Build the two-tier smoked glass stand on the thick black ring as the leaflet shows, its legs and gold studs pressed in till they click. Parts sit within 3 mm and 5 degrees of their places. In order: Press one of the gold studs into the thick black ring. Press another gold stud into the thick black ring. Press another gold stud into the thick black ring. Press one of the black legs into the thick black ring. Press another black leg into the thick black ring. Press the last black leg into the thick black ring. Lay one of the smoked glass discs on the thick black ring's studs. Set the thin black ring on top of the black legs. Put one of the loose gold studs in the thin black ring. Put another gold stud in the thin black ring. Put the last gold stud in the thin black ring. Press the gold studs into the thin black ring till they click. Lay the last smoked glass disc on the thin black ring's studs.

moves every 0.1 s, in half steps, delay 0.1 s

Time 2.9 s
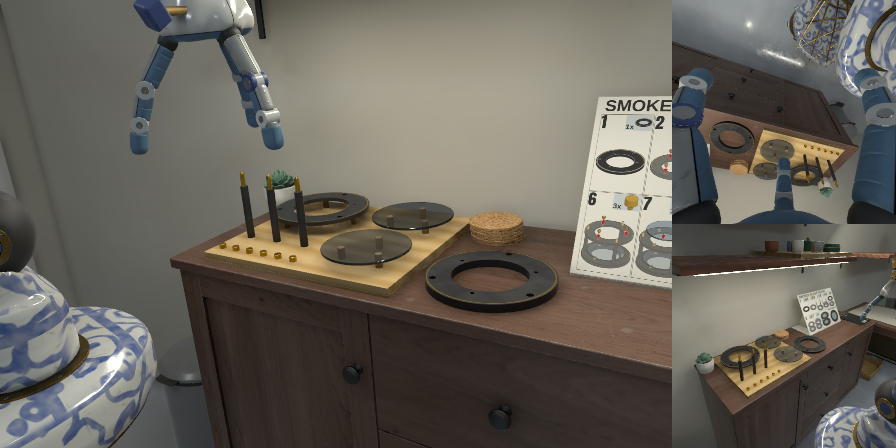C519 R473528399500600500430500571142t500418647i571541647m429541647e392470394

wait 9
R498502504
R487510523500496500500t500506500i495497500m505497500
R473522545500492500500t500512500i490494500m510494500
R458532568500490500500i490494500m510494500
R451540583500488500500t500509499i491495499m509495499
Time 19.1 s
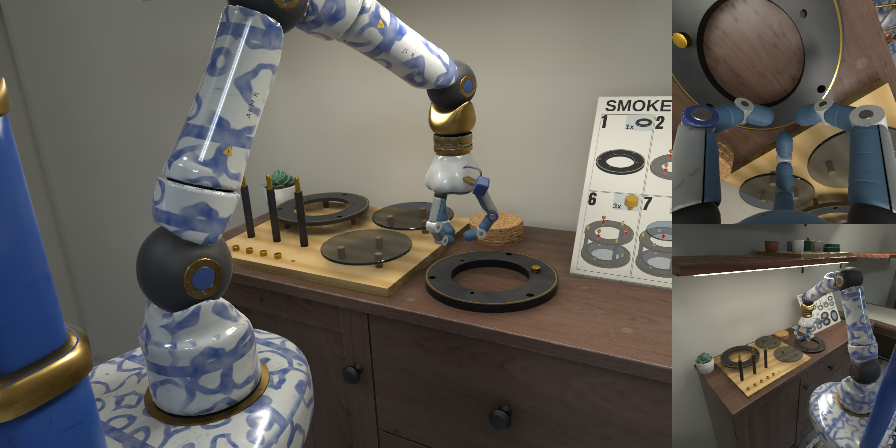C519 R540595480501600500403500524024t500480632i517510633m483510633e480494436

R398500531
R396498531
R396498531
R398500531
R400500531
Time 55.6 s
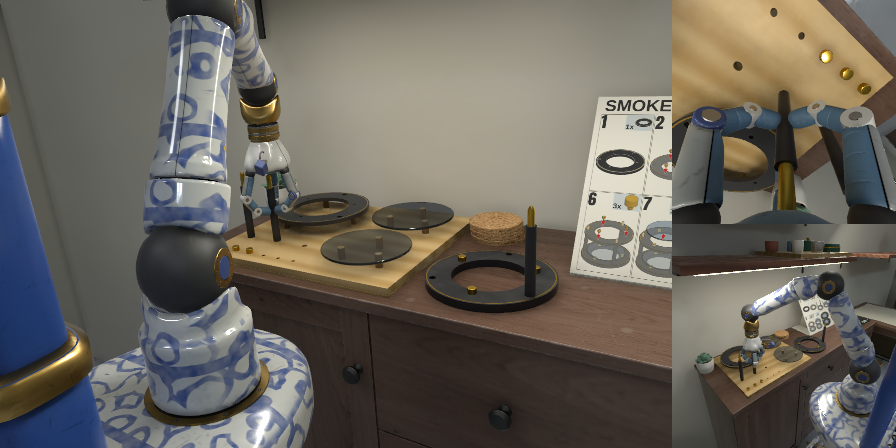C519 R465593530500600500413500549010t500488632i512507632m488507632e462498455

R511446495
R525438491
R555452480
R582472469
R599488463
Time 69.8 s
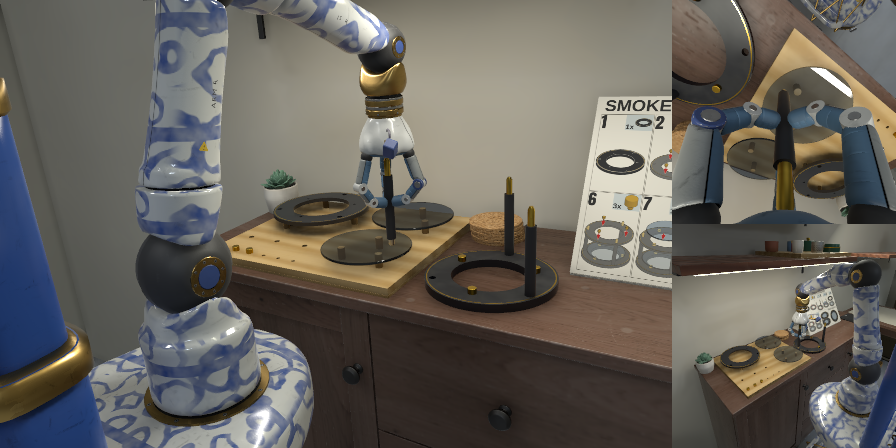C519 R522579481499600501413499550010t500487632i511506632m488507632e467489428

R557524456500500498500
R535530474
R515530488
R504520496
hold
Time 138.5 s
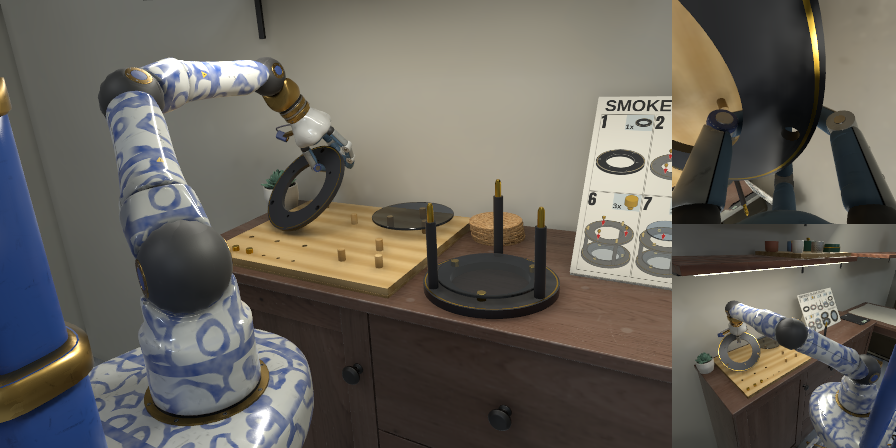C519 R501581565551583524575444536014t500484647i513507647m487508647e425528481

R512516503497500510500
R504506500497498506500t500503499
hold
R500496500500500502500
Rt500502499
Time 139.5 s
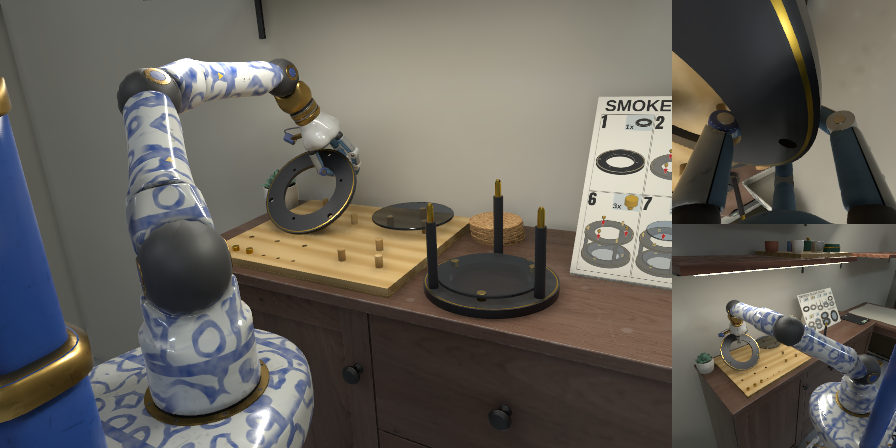C519 R502583565547585523577448537014t500486647i513507647m487508647e429528482

hold
R502502500
R508512503497500506500
R511524505495500511500
R515534506492500517500
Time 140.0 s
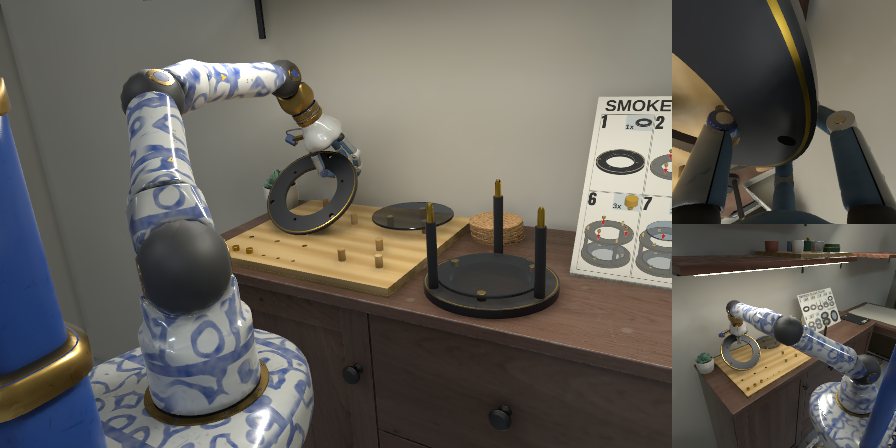C519 R503585566545587522578450537014t500485646i513507647m487508647e430529483

R515538508490500521500t500501500
R515540508489500525500
R511540505489500525500
R510536503492498521500
R506532503492498519500
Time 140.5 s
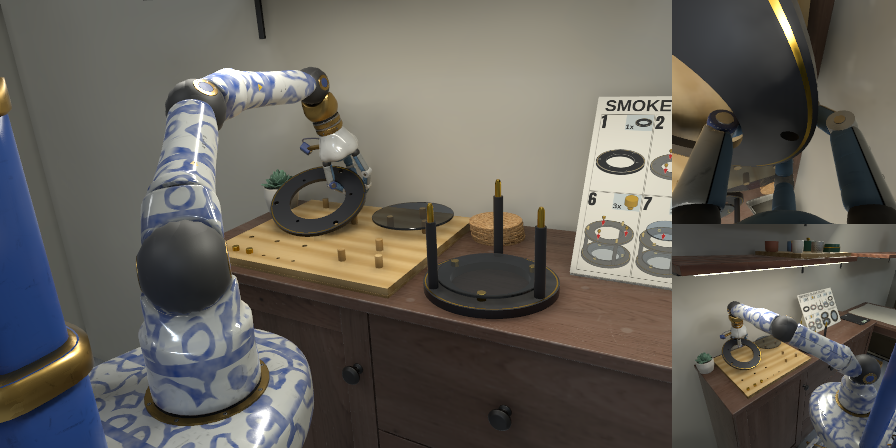C519 R506596567528595513586469541014t500485646i513507647m487508647e445534489

R504526502492500515500
R504524500494500513500
R502516500497500512500
R500510500497500508500m500499500
R500504500
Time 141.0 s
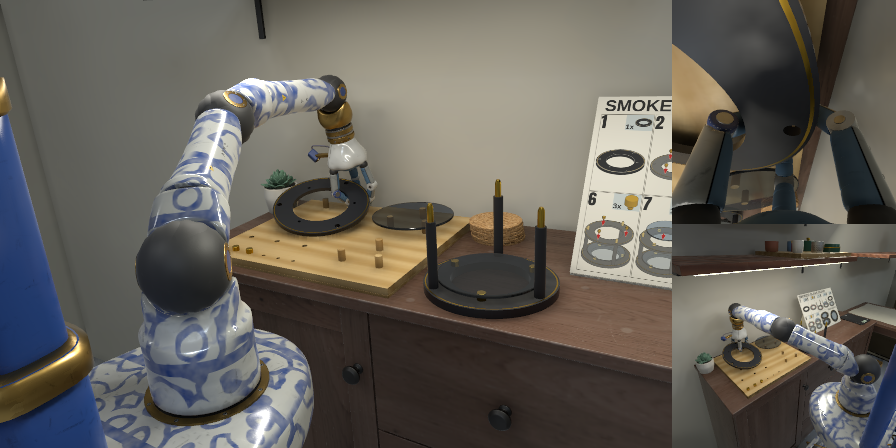C519 R507603567517598508588481543014t500485646i513507647m487508647e455540492

R500500500500500502500
hold
hold
R500498500500500502500t500498500i503502500m497501500
R500498500500500504500t500491500i508505500m491504500
R500498500498500504500t500483500i512507500m485507500
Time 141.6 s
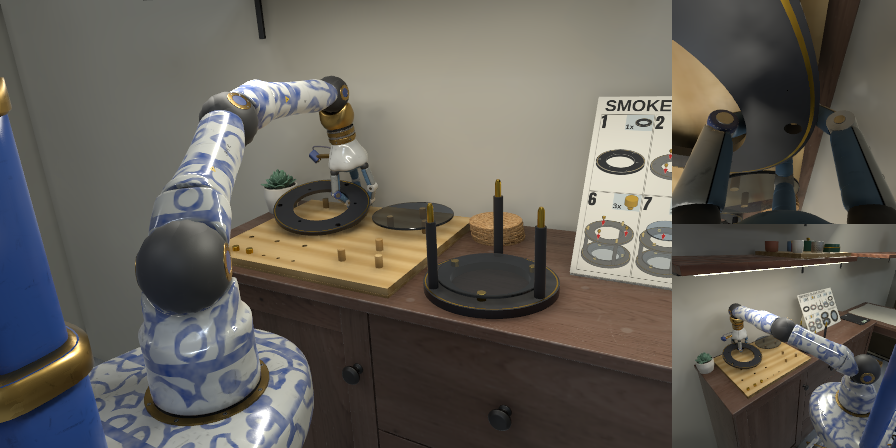C519 R507603568515598508589483543015t500485647i513507647m487508647e456541492

R500496500498500504500t500477499i515509500m482510500
R502496500498500504500t500474498i517509500m484510500
R502498500497500506500t500474497i516509500m484509500
Rt500489500m490506500
R500500500498500504500t500501501m495503500
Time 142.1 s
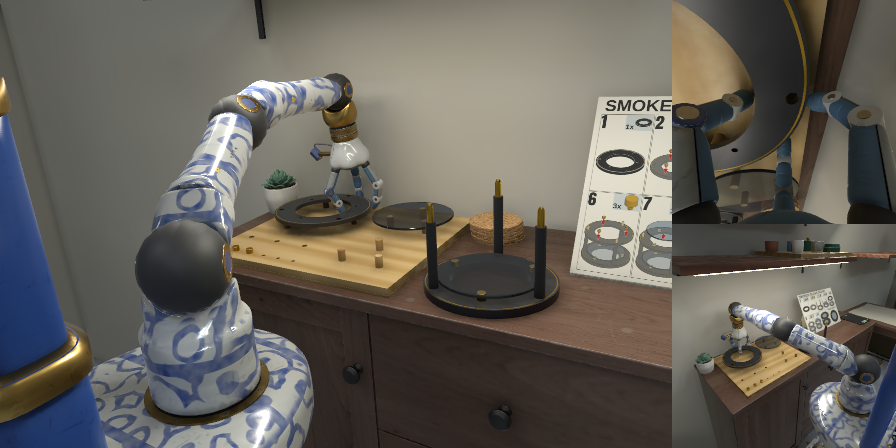C519 R507603568511599506589487543072t500450645i535520647m464521647e461543493

R500498500498500504500t500507502
R502498500499500506500
R500498500499500506500
R500498500
R502498500498500502500
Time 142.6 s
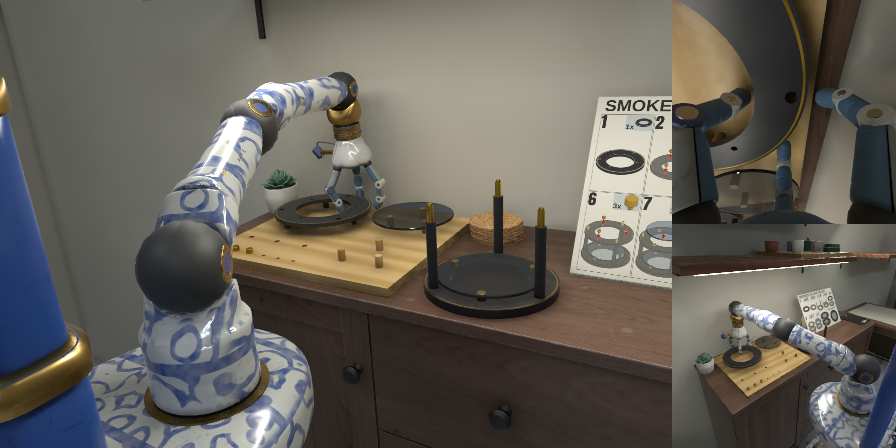C519 R507602568508600504590491543074t500455647i538522647m461523647e465545493

R500498500498500504500
hold
hold
hold
hold
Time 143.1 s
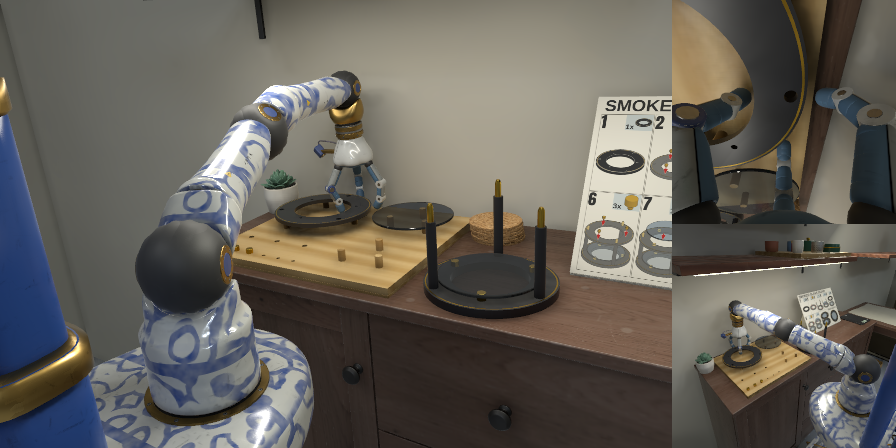C519 R507602568506600503590493543074t500455647i539522647m461523647e468546493

hold
hold
R500500502
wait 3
R500490500
R498476498
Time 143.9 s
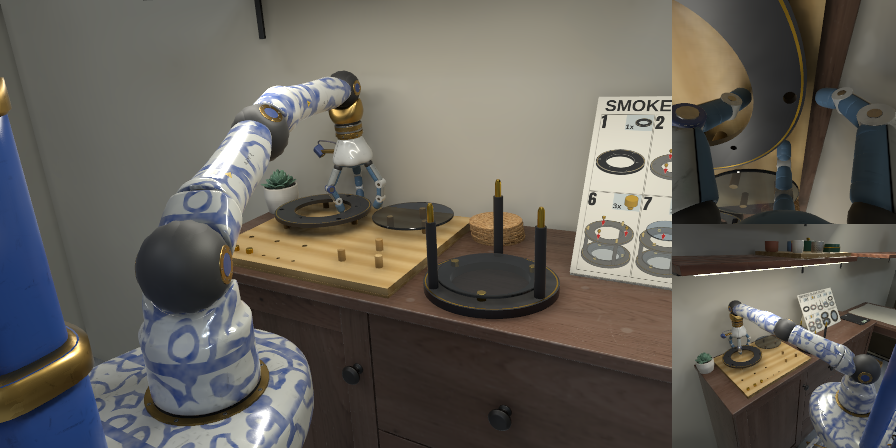C519 R507602568506600503590493543074t500455647i539522647m461523647e469547493

R498462496
R501450490
R516442464
R527438437500498500500
R535440417500496500500
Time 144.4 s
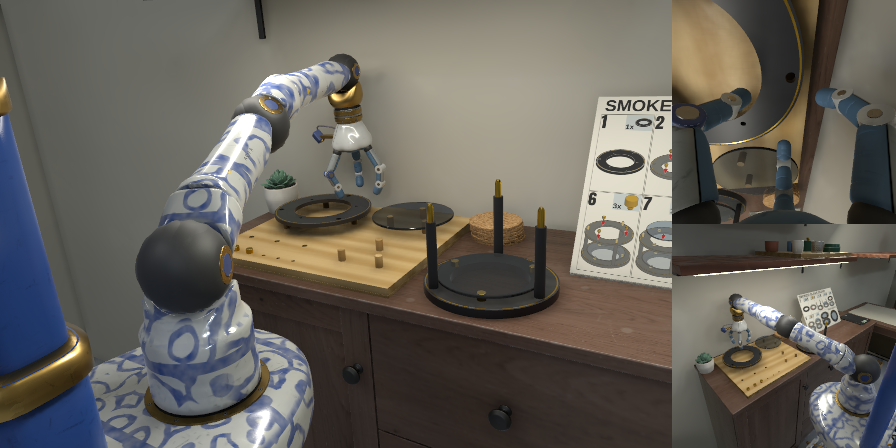C519 R508592565506600503590493543074t500455647i539522647m461523647e468541491

R542446410498494502500t500497500i503502500m498501500
R544450406498494502500t500492500i508505500m493504500
R544450408498494502500t500487500i512507500m488507500
R544454406496494502500t500483500i515509500m485509500
R547458405496494502500t500482500i516509500m484509500
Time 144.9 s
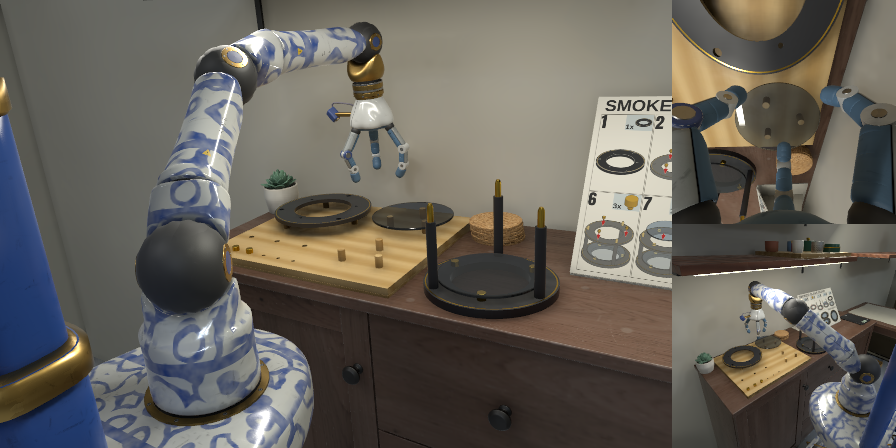C519 R519578542505600504588494548088t500448647i545526647m455526647e460521481

R549464403498494500500t500482500i517510500m484509500
R547470401498494502500t500485500i516510499m484509499
R549478401496494502500t500482497i516509496m484509496e515462459
R551484399496494502500t500482494i515509493m484509493
R549488399498494502500t500481490i516509490m484510490
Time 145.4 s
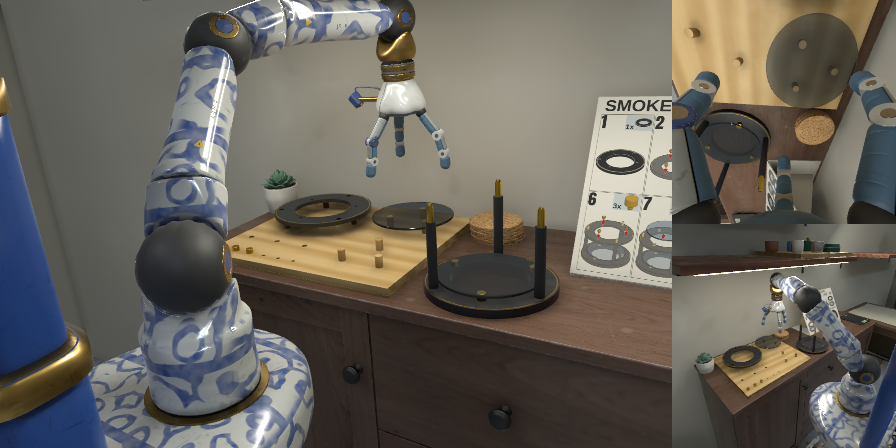C519 R533569514503600502585496553142t500418646i571541645m429541646e462508469

R549494399498494502500t500483489i514508490m485509490
R549498401498494500500
R549500401498494500500t500495496
R549498399496494502500m498501498
R549498401496494502500e535488472
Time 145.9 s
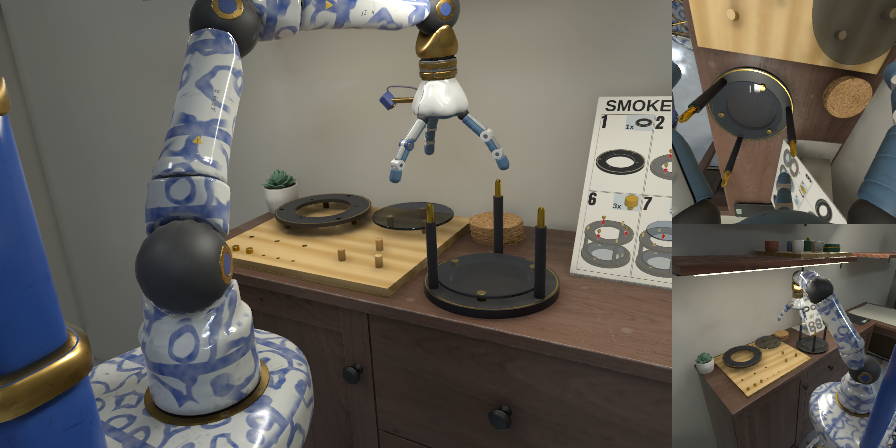C519 R545568487501600502581498558142t500398634i587550635m413551635e468503461

R544500410498496502500
R537500422500496500500e528500487
R528500443e520510504
R520500460
R513498477498500500500
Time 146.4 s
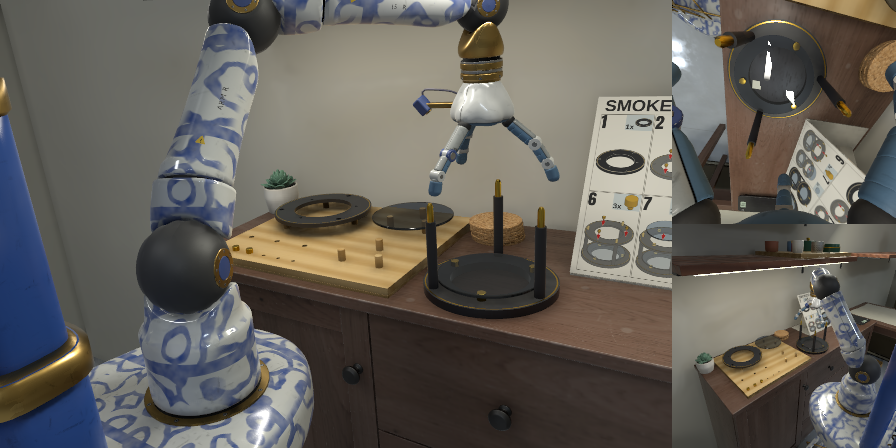C519 R555568468500600501579499561142t500399634i587550635m412551634e474502458

hold
hold
hold
R498510502
R496522502
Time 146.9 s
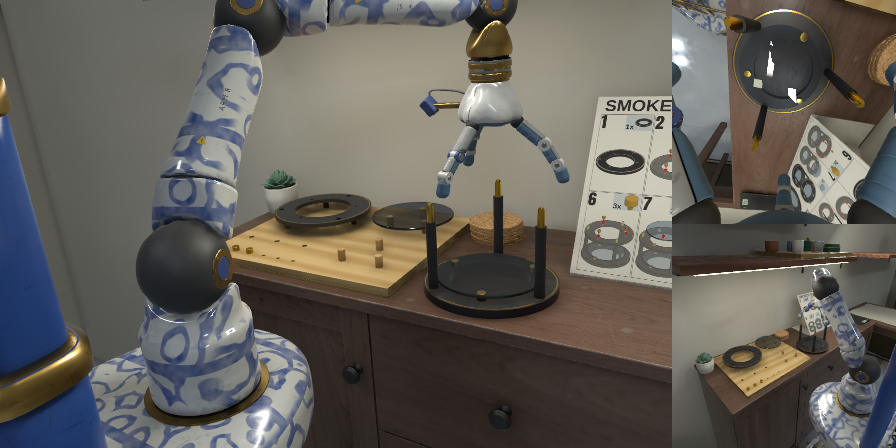C519 R556567465500600500579500561142t500399634i587550635m412551634e475503458

R496536502
R498548502
R498568502
R498582500498500500500
R500588498
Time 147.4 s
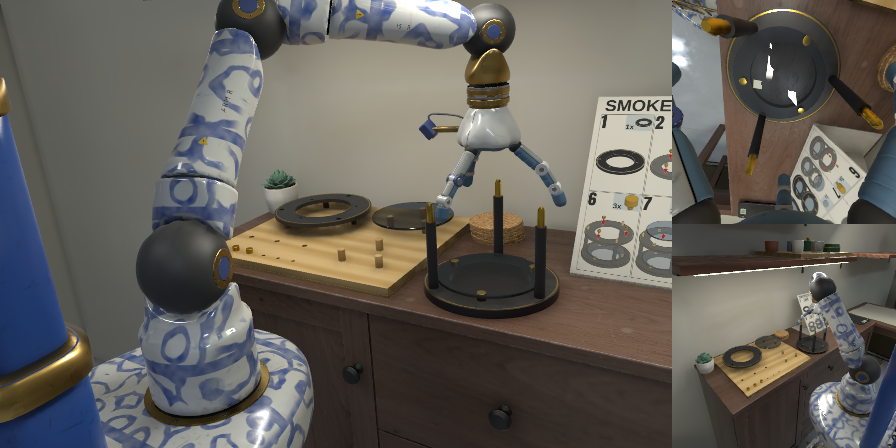C519 R556581466500600500579500561142t500399634i587550634m412551634e476506462

R500584500
R500568500500500498500e507528531
R498550500e503524528
R500534500e502516516
R500524498e503508506
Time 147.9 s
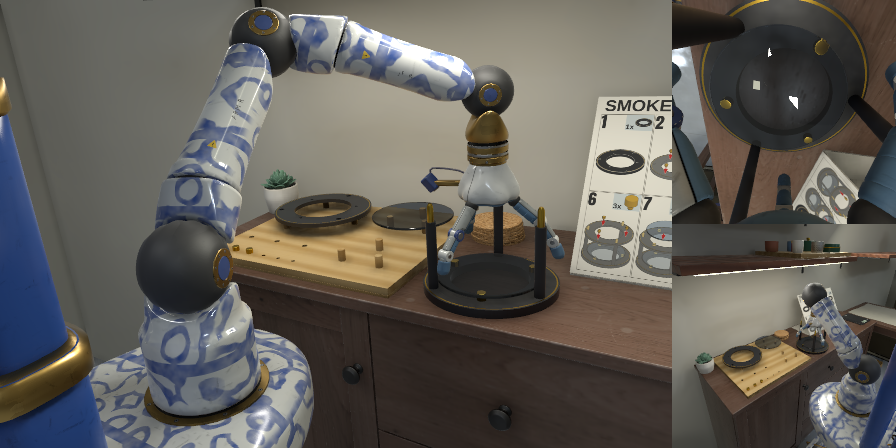C519 R556598466500600500579500561142t500399634i587550635m412551634e478511468

Re502504502
hold
R500500500
R500500500
R500502500
R500510500
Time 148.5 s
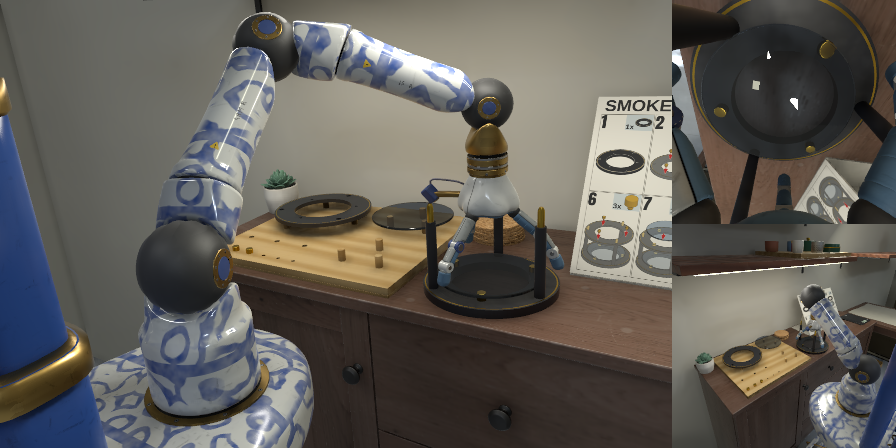C519 R556602466501600500579500561142t500399634i587550634m412551634e478513469

R502518500t500502501i499499501m501499501
R502518500t500504502i496498502m503498502
R500514500t500501501i499499501m501499501
Rt500502502i497498502m502499502
R500502500t500499500i501501500m500500499
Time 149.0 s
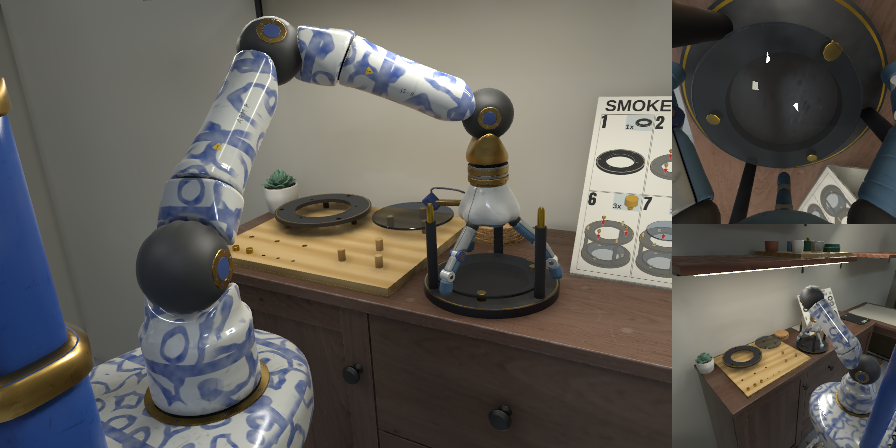C519 R556605466501600500579500561142t500401635i585549636m414550636e479514470

R500500500i501501499
Rt500505503i497498503m506497504
Rt500506504i495497504m503498503
R500500500i496497504e497508510
Rt500504503i496498504m503498503e497508510
Rt500499499i497498503m503498503
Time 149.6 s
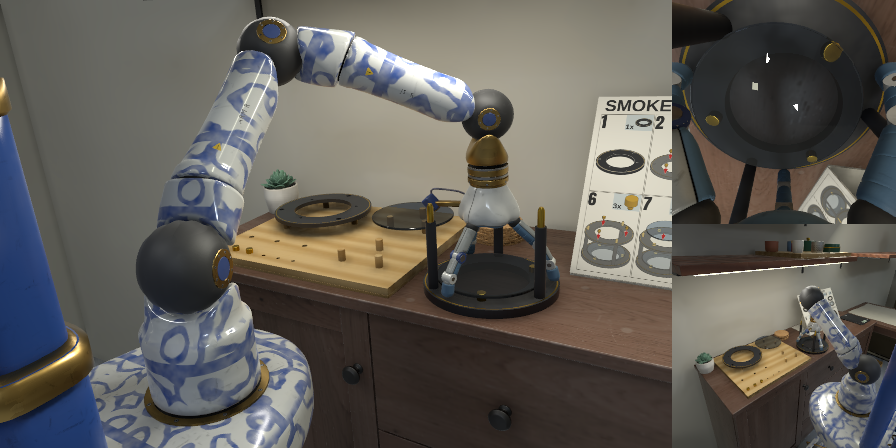C519 R556606466501600500579500561142t500406639i581547639m418547638e479515471

Rt500499500i498499501m501500500
Rt500502501i495497502m503498502
Rt500508504i490495504m508495504
hold
Ri493496503
